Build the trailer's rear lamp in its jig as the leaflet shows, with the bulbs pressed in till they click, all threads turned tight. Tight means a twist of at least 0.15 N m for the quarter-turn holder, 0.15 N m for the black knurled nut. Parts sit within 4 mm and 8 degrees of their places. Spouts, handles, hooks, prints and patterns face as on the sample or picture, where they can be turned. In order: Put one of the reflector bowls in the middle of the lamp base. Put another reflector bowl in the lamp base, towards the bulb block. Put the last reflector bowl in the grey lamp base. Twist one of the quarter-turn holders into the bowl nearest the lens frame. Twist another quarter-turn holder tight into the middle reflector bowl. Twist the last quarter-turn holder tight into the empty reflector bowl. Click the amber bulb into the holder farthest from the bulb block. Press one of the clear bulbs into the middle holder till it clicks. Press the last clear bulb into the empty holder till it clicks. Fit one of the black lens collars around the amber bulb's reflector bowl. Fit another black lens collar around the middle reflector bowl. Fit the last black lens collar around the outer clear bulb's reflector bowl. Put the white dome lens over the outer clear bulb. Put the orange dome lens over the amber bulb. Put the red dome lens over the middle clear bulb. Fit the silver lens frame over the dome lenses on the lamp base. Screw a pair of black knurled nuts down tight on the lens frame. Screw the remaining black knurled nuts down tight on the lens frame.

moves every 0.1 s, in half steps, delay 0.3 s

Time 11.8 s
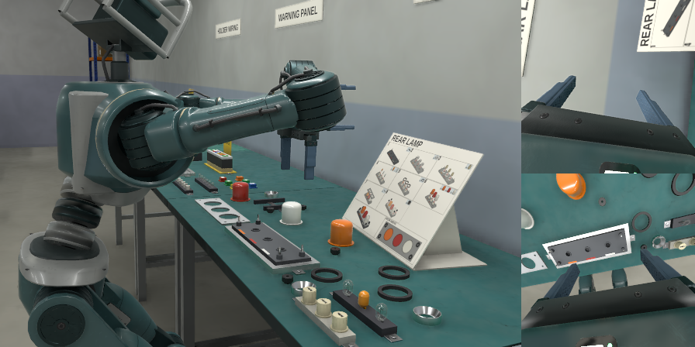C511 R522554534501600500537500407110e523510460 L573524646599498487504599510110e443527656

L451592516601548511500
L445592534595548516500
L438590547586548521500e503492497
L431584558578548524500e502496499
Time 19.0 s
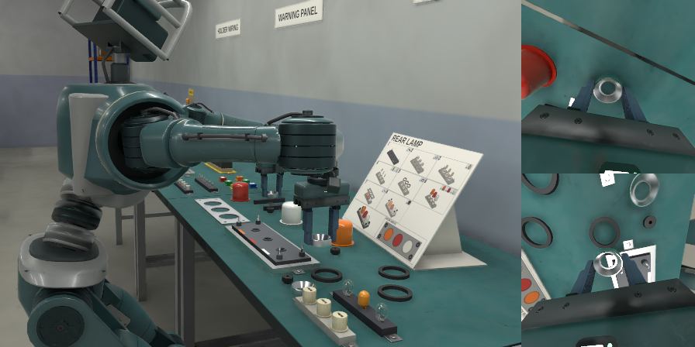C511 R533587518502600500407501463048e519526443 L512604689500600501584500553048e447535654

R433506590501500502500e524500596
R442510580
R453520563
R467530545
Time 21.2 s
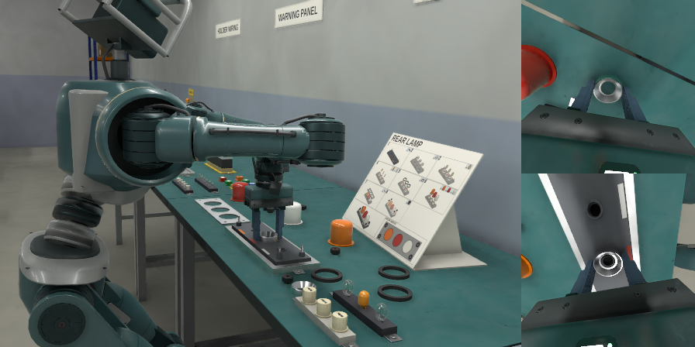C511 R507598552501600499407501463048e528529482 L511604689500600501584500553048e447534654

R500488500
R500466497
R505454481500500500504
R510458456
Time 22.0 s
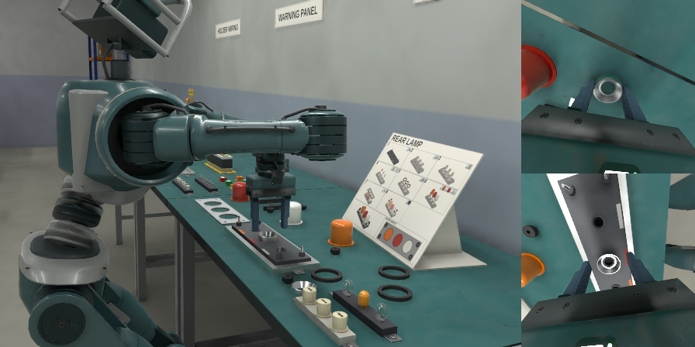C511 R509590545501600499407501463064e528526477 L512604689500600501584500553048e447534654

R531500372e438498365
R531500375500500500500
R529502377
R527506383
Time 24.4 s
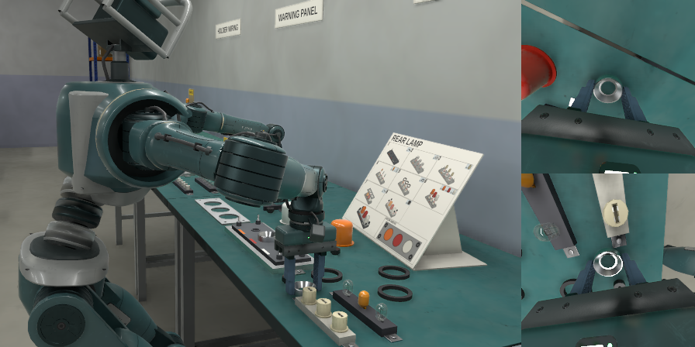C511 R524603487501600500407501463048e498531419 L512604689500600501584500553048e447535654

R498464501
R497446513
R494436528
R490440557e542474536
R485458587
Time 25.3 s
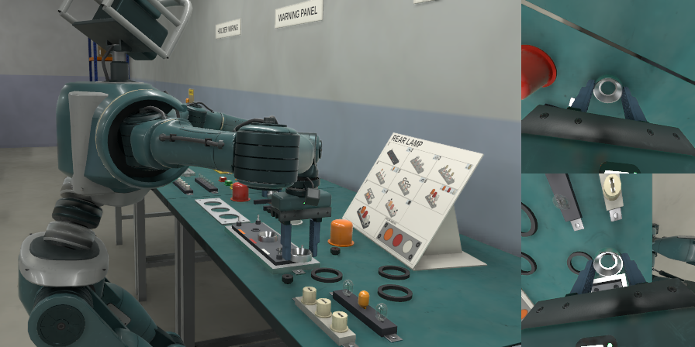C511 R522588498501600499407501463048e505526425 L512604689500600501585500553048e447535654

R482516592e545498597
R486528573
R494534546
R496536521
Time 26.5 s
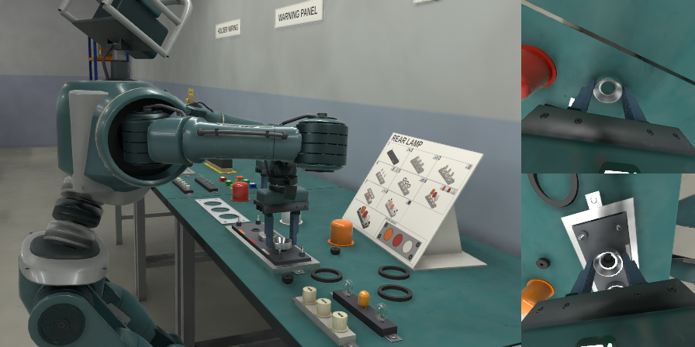C511 R515595533501600500407501463048e526528461 L512604689500600501584500553048e447535654

R500512500
hold
hold
R500502500500500500511
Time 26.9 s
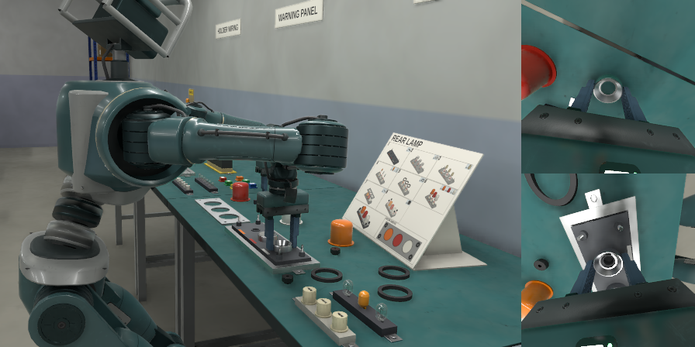C511 R515598533501600500407501463048e526529461 L512604689499600501584500553048e447535654

hold
hold
hold
R500496500 L500496500
R499476498 L500476497
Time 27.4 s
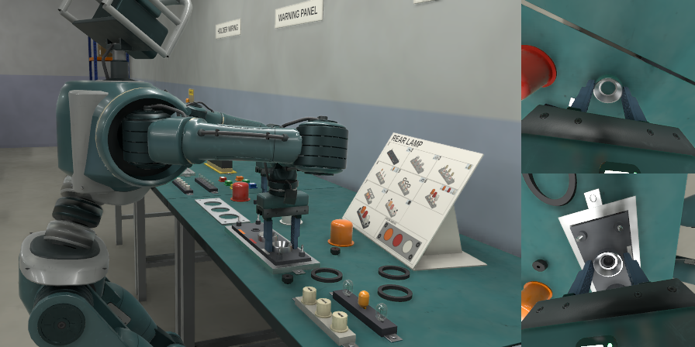C511 R515598533501600500407501463058e526529461 L512604689500600501584500553048e447535654

R501454494500500500479 L498452491
R506446475 L495434471
R511448450 L494428448
R516462418 L489440416
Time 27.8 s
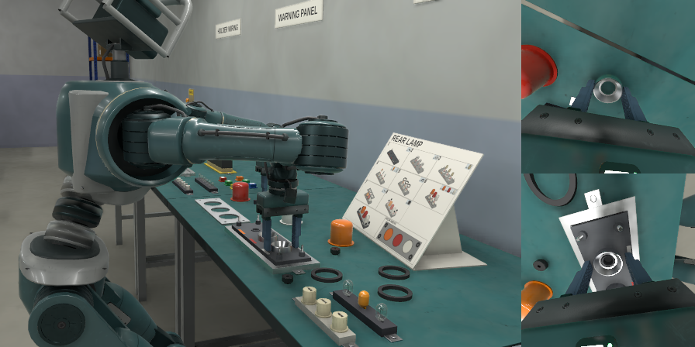C511 R515596533501600500407501463059e526528461 L512602689500600501585500553048e446534654

R523478394 L486460390
R526492379 L483480377
R526498373 L484492372
R525500375 L486500370497500500500
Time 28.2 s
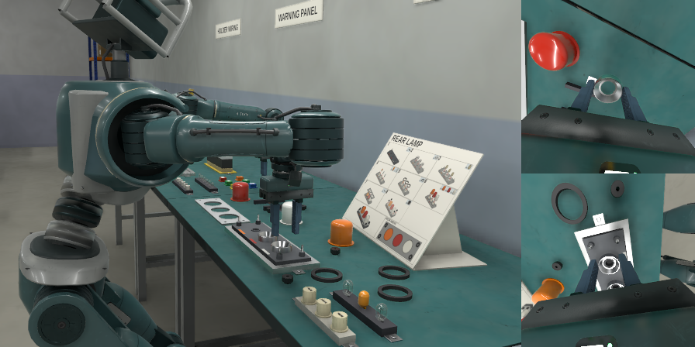C511 R517586523501600500407501463038e522524449 L511589678500600501584500554048e439526658

R525500377 L487502372
R526500376 L484502372
R526500373 L484502369
R526500373 L486500370
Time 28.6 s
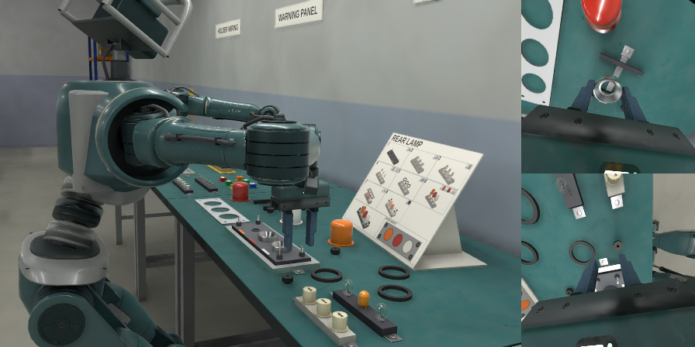C511 R523585497501600500407501463038e505527424 L508586651500600501584499554048e433524660

R525502377e419518463 L485500373e545488479
R524502383e427518474 L484500372
R521504396e445516483 L485500373
R518510414 L485500373
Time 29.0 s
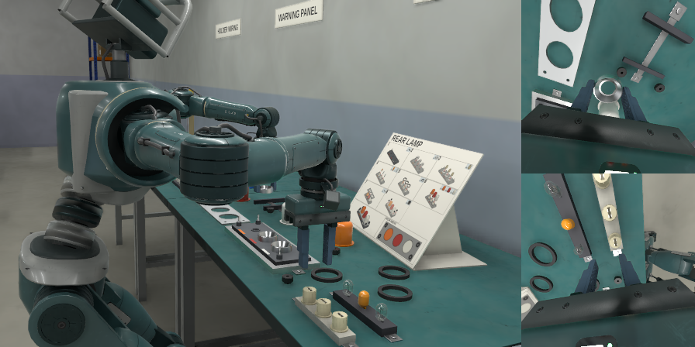C511 R528585471501600500407501463038e484529410 L505586624500600500584500554048e438524658

R514518432 L485502376
R509522457 L486508380
R505524481 L487518395
R502518493 L490532418
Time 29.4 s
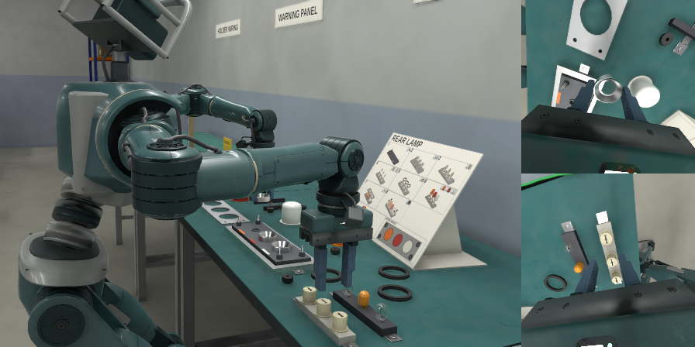C511 R533586449501600500407501463038e472533406 L503586597500600500584500553048e451521651

L493540444
L497540471
L498534488
L500520500
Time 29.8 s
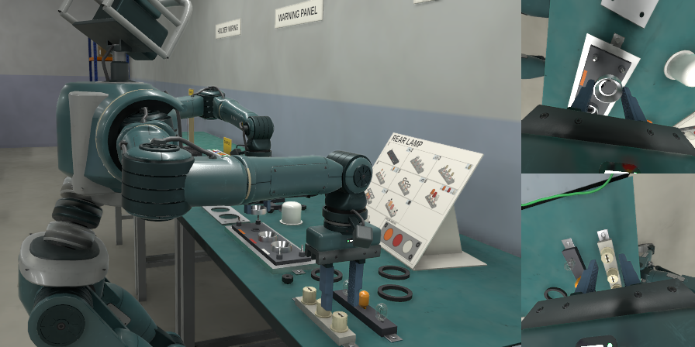C511 R534591443501600500407501463038e470533405 L500590575500600500585500553048e464523640

hold
hold
hold
R501512502 L502504499
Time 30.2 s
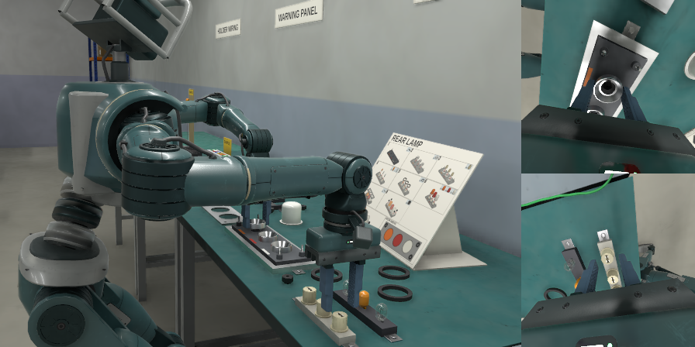C511 R534591443501600500407501463038e470533405 L500597571500600500584500554048e467527637

R503526503 L500510497501500502500
R503530503 L500512497
R501524502 L500510500
R500514500 L500506500
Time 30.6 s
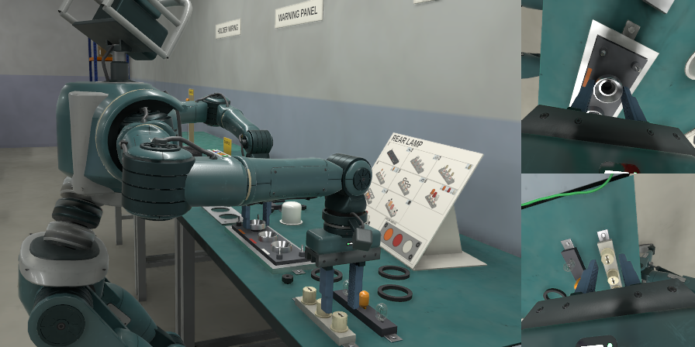C511 R535592443501600500407501463038e470533405 L500597571500600500584500554048e467527637

L500504500
L500502500
R500500500500500500479
hold
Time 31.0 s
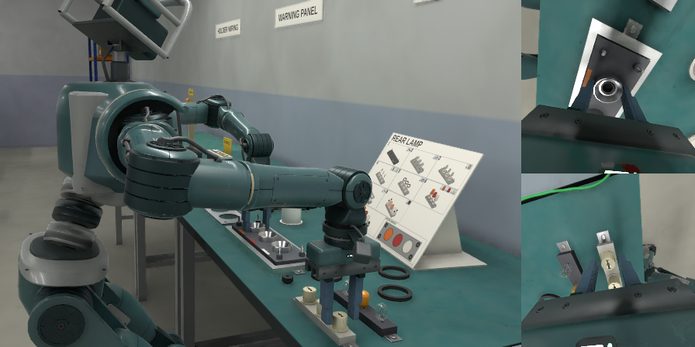C511 R535596444501600500407501463038e471532405 L500599571499600500584500553048e468528636

hold
hold
hold
hold
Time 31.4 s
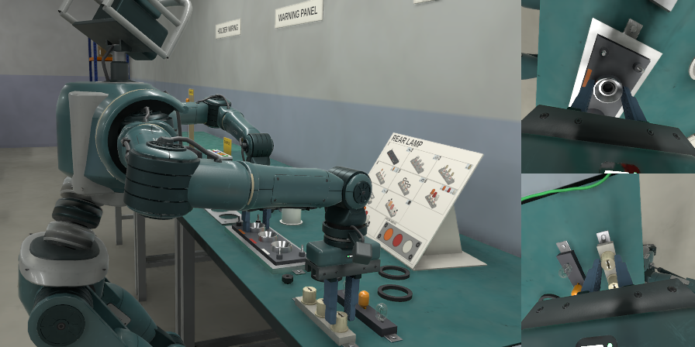C511 R535596444501600500407501463024e471532405 L500599571500600500584500553048e468528636

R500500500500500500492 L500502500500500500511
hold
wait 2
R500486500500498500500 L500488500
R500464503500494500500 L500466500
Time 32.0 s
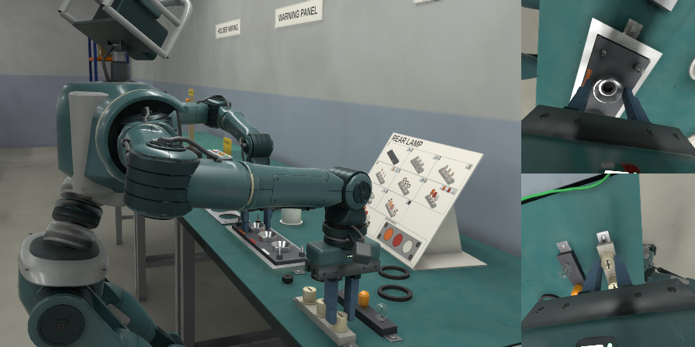C511 R535596444501600500407501463022e471532405 L500599571500600500584500554059e468528636

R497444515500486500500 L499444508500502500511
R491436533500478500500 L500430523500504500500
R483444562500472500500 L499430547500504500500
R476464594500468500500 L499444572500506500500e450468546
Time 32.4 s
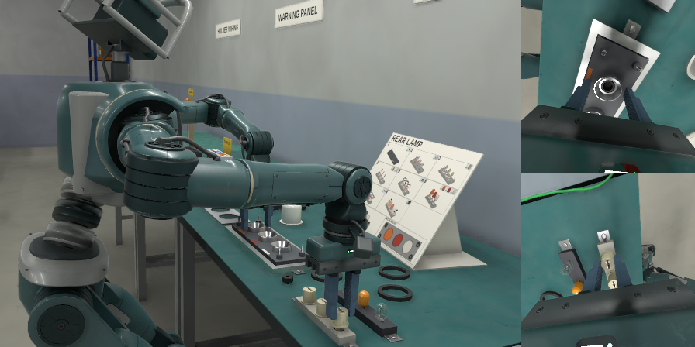C511 R535593444501600500408501461022e470532405 L500596571500600500584500554059e467527637

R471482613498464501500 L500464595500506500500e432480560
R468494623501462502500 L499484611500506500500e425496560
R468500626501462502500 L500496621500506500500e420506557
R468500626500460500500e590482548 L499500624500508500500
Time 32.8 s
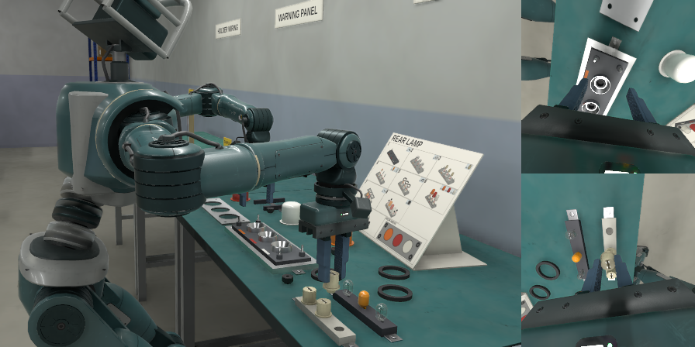C511 R531582456502600500417501444024e475531406 L500583580500600500586500551070e460519643

R467500624500460500500e596476559 L500500621500508500500
R467500624503460500500e597472576 L500502618501506502500
R467502624501458502500 L499504614501506502500
R468500626501458502500 L500504605502506499500
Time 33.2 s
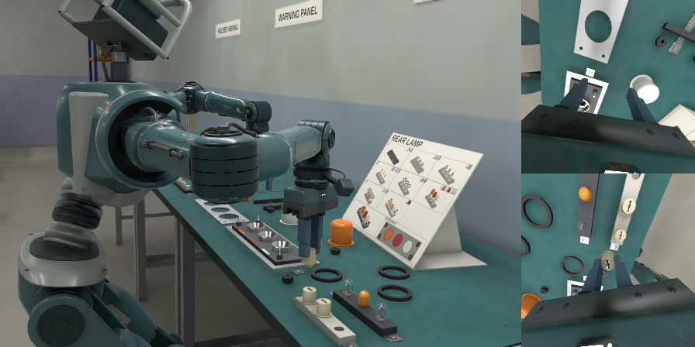C511 R524581482501600499436500423022e492528415 L499580605500600499589500546070e443520655

R468500623503458500500 L499508588502506499500
R468500623503458500500e572484624 L501514571500506500500
R469500625502458499500e561484633 L500520551500506500500
R468500626500460500500e548488636 L500524528
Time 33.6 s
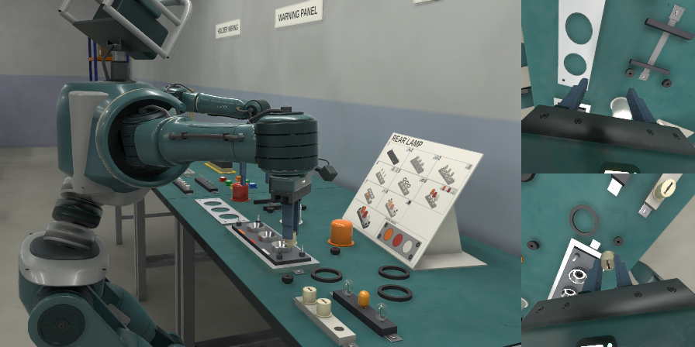C511 R517581508501600499462500407022e513523434 L499581629500600500591500542070e430522660

R467500624502460499500e532492636 L500520510502502499500
R468498623502462499500
R469502618501464502500 L499502498
R469508612501464502500
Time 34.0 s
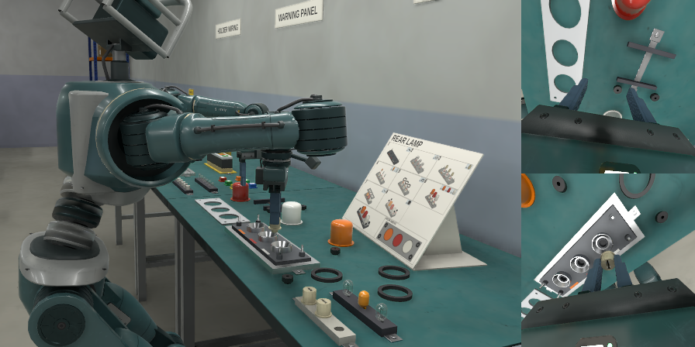C511 R510581535501600500492500400022e526520462 L498585640500600499592500539070e426524662

R476518594502466499500
R484530569502468499500
R491536543502474499500
R496536521502484499500
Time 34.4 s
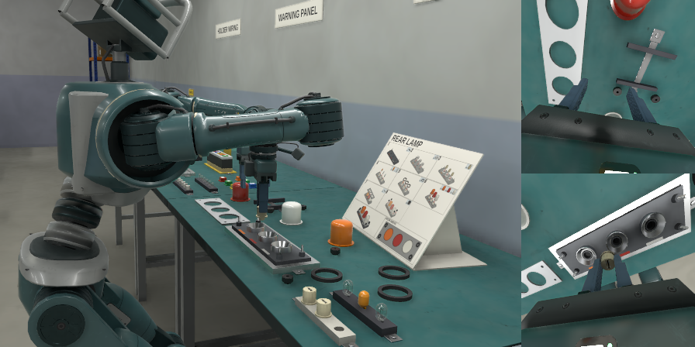C511 R503582560501600500520500402022e527521490 L498586640501600500592499538070e426525662

R499526506500492500500
hold
hold
hold
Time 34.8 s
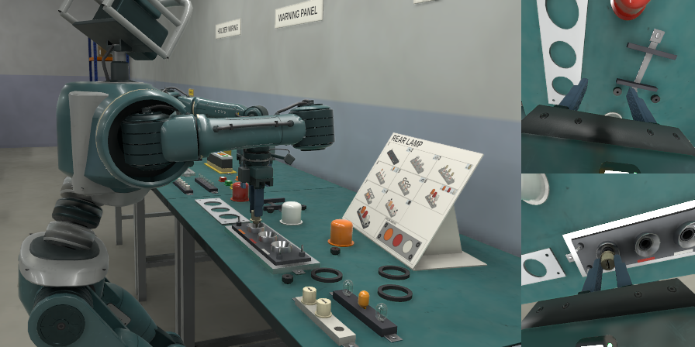C511 R500589570502600500537500407022e526525501 L498586640501600500592499538070e426525662

hold
R502506499
R502512499500502500500
R500520500
R500520500
